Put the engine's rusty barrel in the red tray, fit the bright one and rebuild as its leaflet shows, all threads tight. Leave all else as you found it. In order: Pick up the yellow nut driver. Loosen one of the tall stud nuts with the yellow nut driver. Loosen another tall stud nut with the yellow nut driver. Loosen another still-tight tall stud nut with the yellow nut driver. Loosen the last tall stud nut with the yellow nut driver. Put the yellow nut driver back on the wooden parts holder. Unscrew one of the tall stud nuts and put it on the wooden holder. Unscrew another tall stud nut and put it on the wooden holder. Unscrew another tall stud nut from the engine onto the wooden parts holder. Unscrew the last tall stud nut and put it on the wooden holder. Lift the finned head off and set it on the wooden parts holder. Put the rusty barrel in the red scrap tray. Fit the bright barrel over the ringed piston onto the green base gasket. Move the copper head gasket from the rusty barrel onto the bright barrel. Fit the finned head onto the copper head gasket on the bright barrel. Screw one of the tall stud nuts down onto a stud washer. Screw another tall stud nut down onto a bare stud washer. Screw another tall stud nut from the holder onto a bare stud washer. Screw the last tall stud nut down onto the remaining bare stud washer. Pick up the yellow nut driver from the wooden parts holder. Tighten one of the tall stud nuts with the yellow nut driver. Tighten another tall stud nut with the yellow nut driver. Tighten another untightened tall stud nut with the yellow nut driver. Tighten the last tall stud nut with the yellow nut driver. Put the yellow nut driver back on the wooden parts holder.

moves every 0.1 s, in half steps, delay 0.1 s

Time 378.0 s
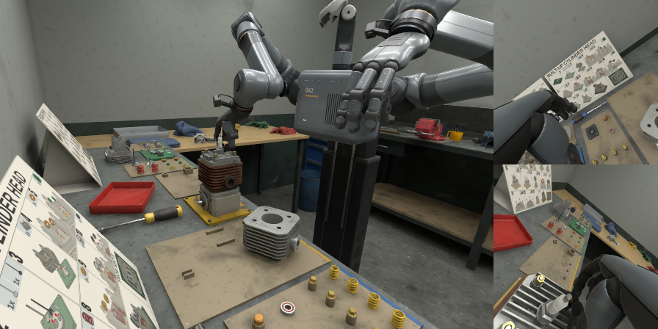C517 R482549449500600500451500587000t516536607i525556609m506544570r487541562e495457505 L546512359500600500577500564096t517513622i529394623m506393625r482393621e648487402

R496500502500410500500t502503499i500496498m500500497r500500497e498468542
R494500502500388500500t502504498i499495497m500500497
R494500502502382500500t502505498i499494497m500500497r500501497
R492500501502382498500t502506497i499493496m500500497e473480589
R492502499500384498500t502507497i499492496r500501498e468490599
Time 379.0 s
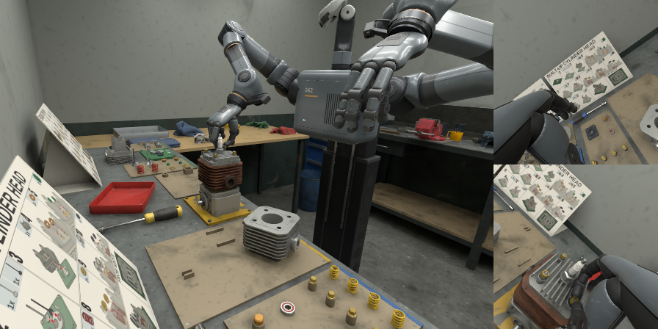C517 R480549449499600500425499434000t517535607i525556609m506545564r486543557e480458544 L545512360500600500577500564096t517513622i529394623m506393625r482393621e648487402

hold
R502500500500500500500
hold
R500500500
hold
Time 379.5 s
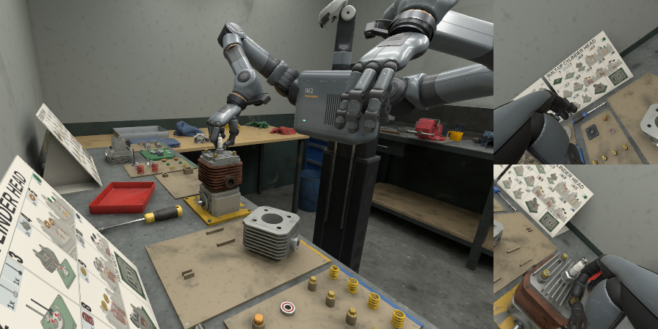C517 R480549449499600500425499434000t516536607i525556609m506545564r486543557e480458545 L546512359500600500577500564096t517513622i529394623m506393625r482393621e648488402

Rt502507497i499492495
R500500500500504500500t501503499i500496498
R500502500500510500500t500499500i500501500
R500502500500542500500
R502502502500586500500t500498500i500502500e521480420
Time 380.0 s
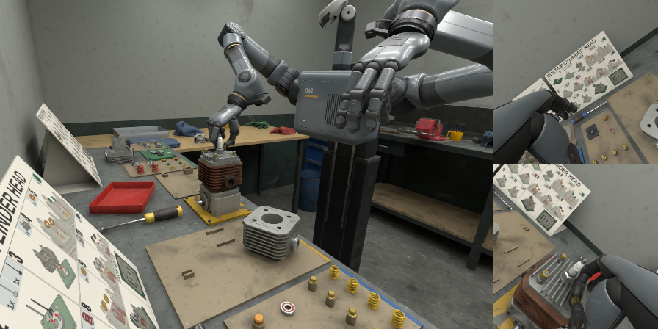C517 R480549449500600500416500445000t516534607i525557609m506545564r486543557e481458542 L546512360500600500577500564096t517513622i529394623m506393625r482393621e648488402

R504500502500612500500t500498500i500502500
R504498500500618502500t500496500i500504500e537490391
R506500500502618502500
R506498500502618502500t501497500
R506500500502614502500t501499500i500502500m500499505r500499504e526524422
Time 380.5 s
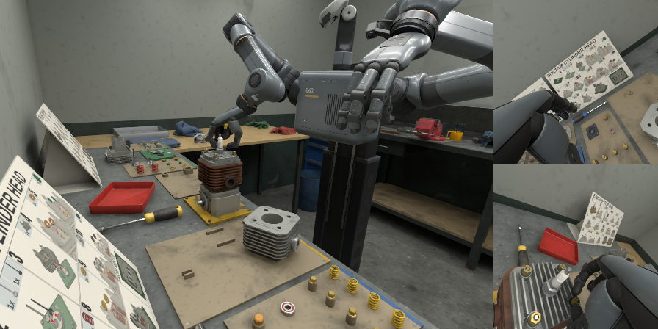C517 R481549449500600500412501547006t516530607i525561609m506545564r486543557e488457516 L546512359500600500577500564096t517513622i529394623m506393625r482393621e648487402

R506500500502608502500m500498507r500499505e530518431
R506500498502586502500m500499508r500499505e542500444
R504498498500544500500m500500506r500499505
R502496500500512500500t501500501r500499505
Rm500500502e506496498
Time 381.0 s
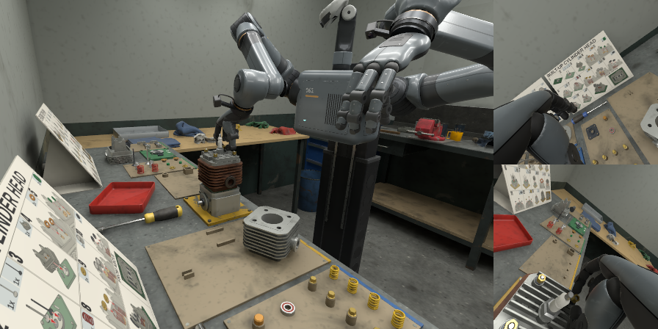C517 R483549449500600500454500589007t517530607i525563609m506544573r487541565e495458505 L546512359500600500577500564096t517513622i529394623m506393625r482393621e648487402

hold
Rm500500501r500500501
Rt500505500i500495500
hold
Ri500495500
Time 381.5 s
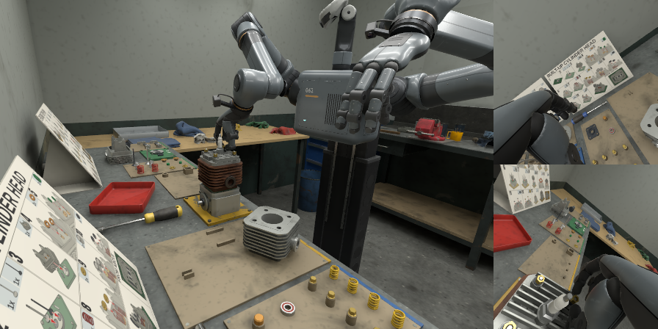C517 R482549449500600501454500589003t518532608i525560609m506543575r487540567e495458504 L546512359500600500577500564096t517513622i529394623m506393625r482393621e648487402

Rt500503500i500500499
hold
Rt500500499i500497499
Rt500501498i499494498m500500497r500500497
R498500500500498500500t500500498i499495498
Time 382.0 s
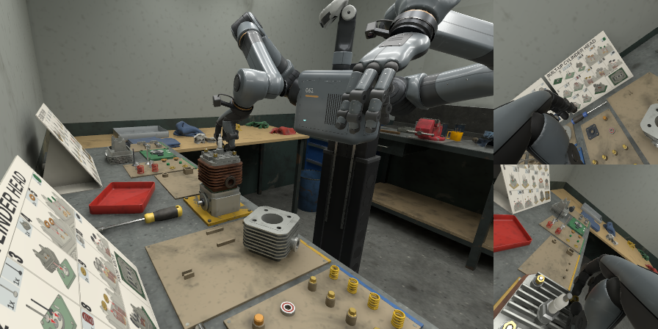C517 R482549449500600501454499589000t517535607i525558609m506544574r487540566e495458504 L546512359500600500577500564096t517513622i529394623m506393625r482393621e648487402

R500500500m500500497r500500497
R500500500500496500500t501502499i500496498m500500497r500500497
R500500500500474500500m500500497r500500497
R496500500500430500500t501503499m500500497r500500497
R494498502500396500500t501504499i500495498m500500497r500500497e491466555
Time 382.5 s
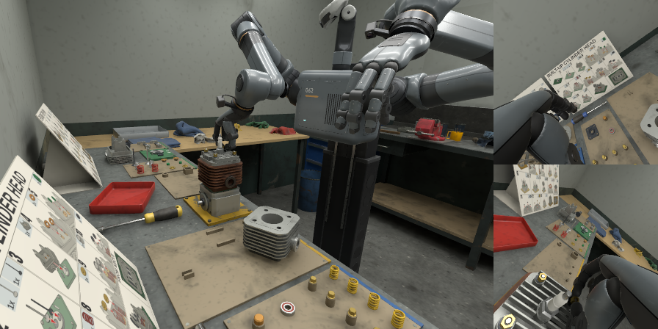C517 R482549449500600501433500574000t517534607i525557609m506544569r487540561e495456508 L546512359500600500577500564096t517513622i529394623m506393625r482393621e648487402

R494498504500384500500m500500497
R494500502500382498500t501505498i500495497m500500497r500501498e477474584
R494500500500382498500t500506498i499495498m500500497r500501498
R494502500500382498500m500501498
R496502500500382498500t501507498i500494498r500501499e446534617
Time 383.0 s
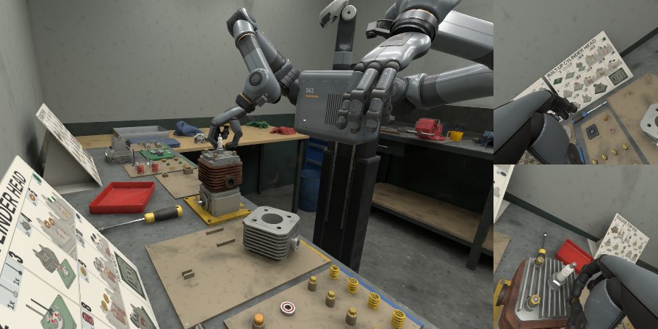C517 R481549449500600500404500473000t517535607i525556609m506544564r487541557e487451531 L546512359500600500577500564096t517513622i529394623m506393625r482393621e648487402

R496502500500406498500m500501499r500501499e448548601
R496502502500452498500r500501499
hold
R498504500500500500500
hold
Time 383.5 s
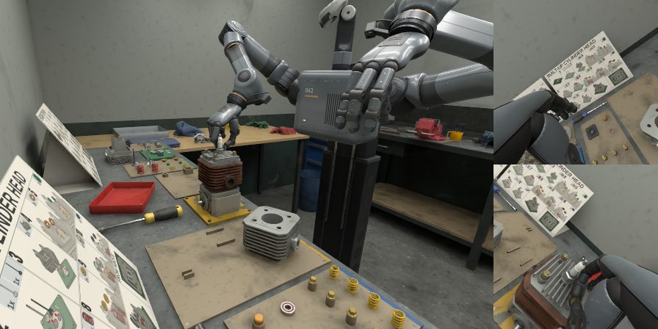C517 R480549449499600500425500434000t518535607i525556610m506545563r486543556e481457544 L546512359500600500577500564096t517513622i529394623m506393625r482393621e648487402

hold
R496502502500506498500t501503499i500496498
R496502502500516498500t500501500i500499500
R498502502500552500500t500499500i500501500
R500502504500588502500t500498500i500502500e523482418
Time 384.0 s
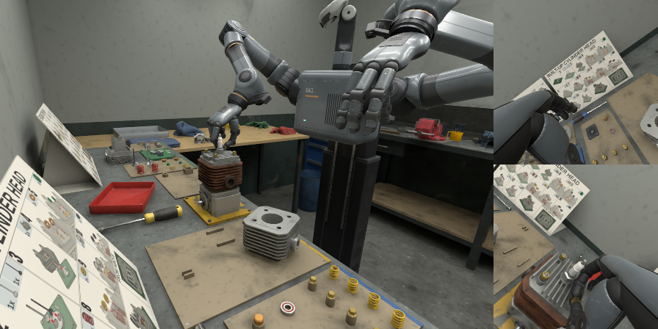C517 R480549449500600500418500442000t518535607i525556610m506545563r486543556e481457543 L546512359500600500577500564096t517513622i529394623m506393625r482393621e648487402

R502500502500606502500t500498500i500503500
R504500500500602502500t500497500i500503500e532492407
R506500500500564502500t500496500i500504500
hold
Rt500499500i500502499m500499505r500499504
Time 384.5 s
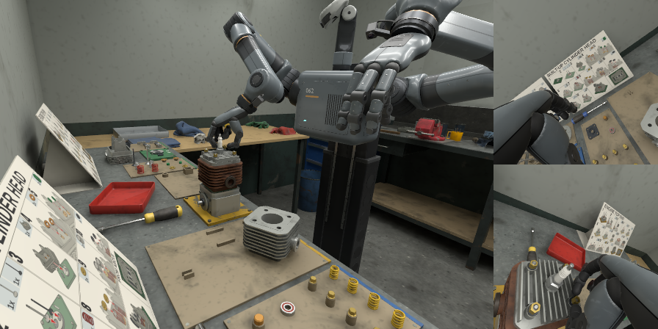C517 R481549449499600500401499513007t517530607i525562610m506545563r486543556e487454523 L546513359500600500577500564096t517513622i529394623m506393625r482393621e648488402

Rm500498507r500498506
R500500500502504500500m500498507r500498508
R502502498500522500500m500500506
R504502498500538500500m500501504r500500504
R504502500500530500500m500501503r500500502
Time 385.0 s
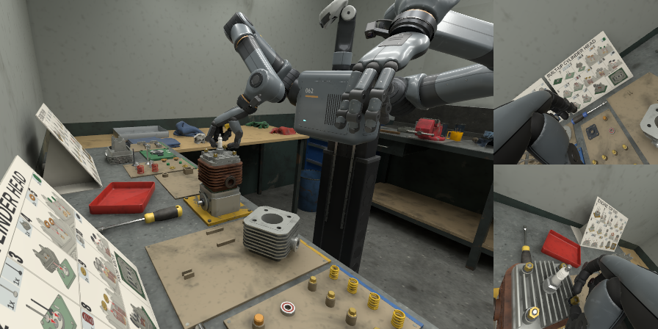C517 R481549450500600500403500524006t517530607i525563609m506543572r487540565e488455521 L546512359500600500577500564096t517513622i529394623m506393625r482393621e648488402

hold
Rm500500501
hold
Rt500502500i500497500
Rt500505500i499495500
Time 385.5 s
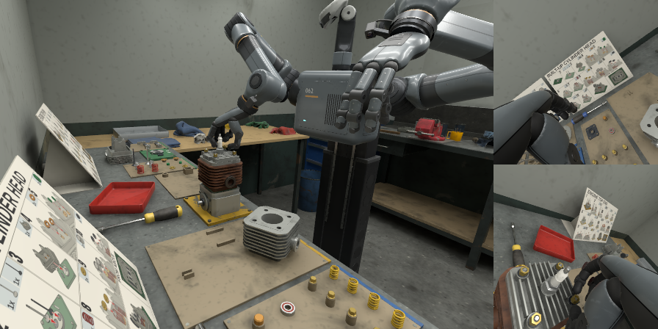C517 R482549450500600500406500533006t517530607i525562609m506544575r487540566e489455518 L546512360500600500577500564096t517513622i529394623m506393625r482393621e648488402

hold
Ri500495500
Rt500502500i500500499
Rt500502500i500501499
R500500500500498500500t500499500i500498499
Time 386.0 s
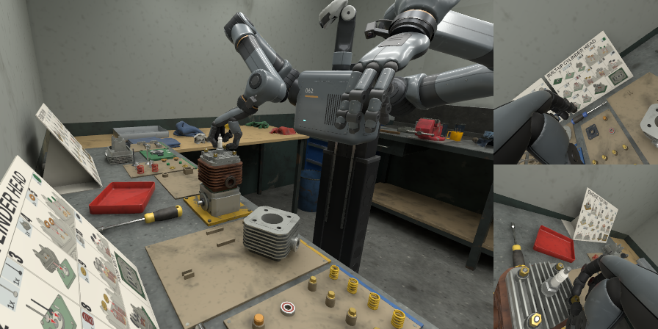C517 R482549450500600500406500533000t517535608i525559609m506544575r487540566e489455518 L546512359500600500577500564096t517513622i529394623m506393625r482393621e648488402

Rt500501499i499494499m500500499r500500499
R500500500500498500500m500500497r500500497
R500500500500498500500i500496498
R502500500500490500500t501504498i500495497m500500497r500500497
R500500500500460500500m500500497r500500497
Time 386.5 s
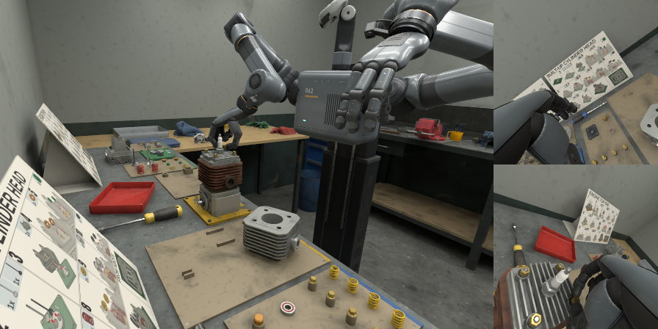C517 R481550450500600500404500529000t517535607i525556609m506544572r487540563e488455519 L546512359500600500577500564096t517513622i529394623m506393625r482393621e648488402

R498500500500428500500m500500497e483490558
R496498500500412498500t501505498i499494497m500500497r500500497
R496500500500410498500m500500497
R496500498500410498500m500500497r500501497e475514584
R498500496500416500500t501506498i499494497m500500497
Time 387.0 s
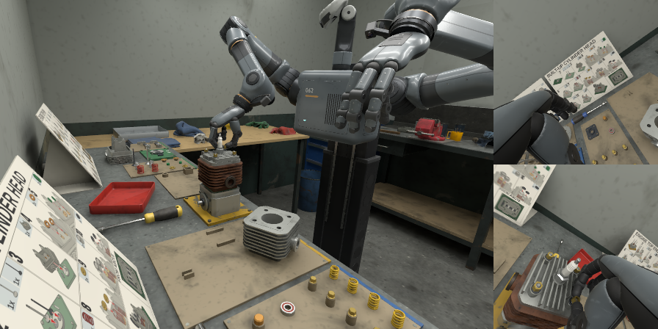C517 R480549449500600501411500454000t517535607i525555608m506544567r487541559e482456538 L546512360500600500577500564096t517513622i529394623m506393625r482393621e648487402

R498500498498448500500m500500497r500501498
Rm500501498r500501499
R500500500500498498500
R500500500t502503499i500497499r500501499
R498500500500500500500t502502499m500500501r500500501
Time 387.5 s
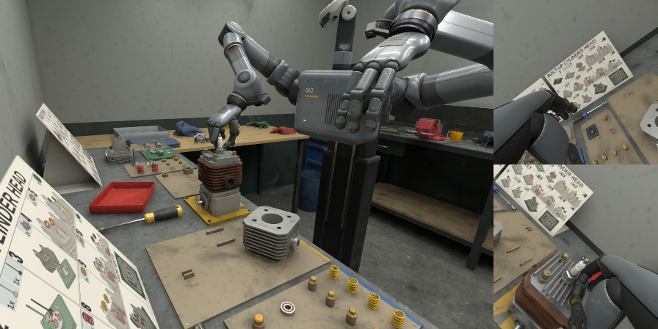C517 R480549449500600500424500435000t516535607i525555608m506545564r487542557e480458544 L546512359500600500577500564096t517513622i529394623m506393625r482393621e648487402

Rt501502499i500498499r500500501
R500500500500504500500t500501500i500499500
R500500500500516500500t499500500i500500499m500500499r500500499
R502500502500550500500t500499500i500501500r500500499e514484453
R502500504500588500500t500498500i500502500
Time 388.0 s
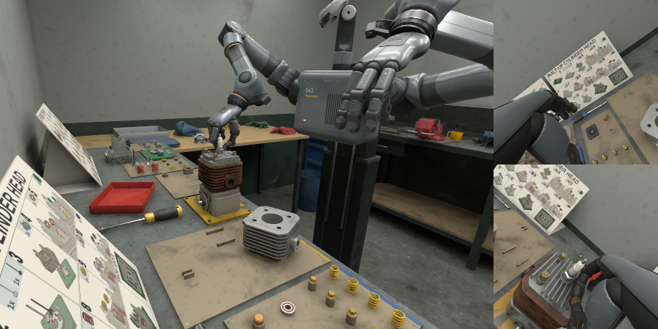C517 R480549449500600500414500449000t516534608i525556609m506545564r487542557e481456540 L546512360500600500577500564096t517513622i529394623m506393625r482393621e648487402

R504500502500604502500t500498500i500503500e532484401
R506500500500600504500t500496499i500504499
R506498500500564502500t500496499
Rt500498500i500503500m500500502r500499502
R498498504502504500500t501500501m500500506r500499505
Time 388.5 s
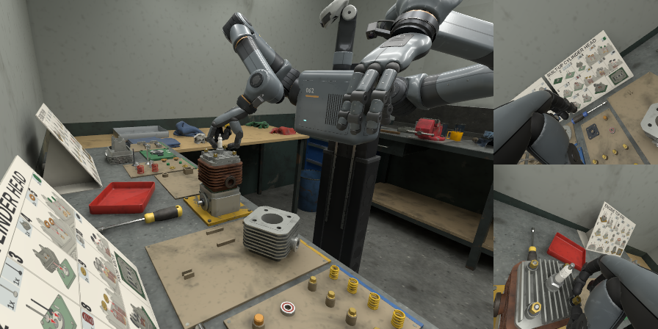C517 R481550449500600500401500514007t516529607i525561608m506545564r487542557e487455523 L546513359500600500577500564096t517513622i529394623m506393625r482393621e648487402

Rr500498506
Rm500500506r500499506
R502500498m500500505r500500505
Rm500499505r500500503
Rr500500502
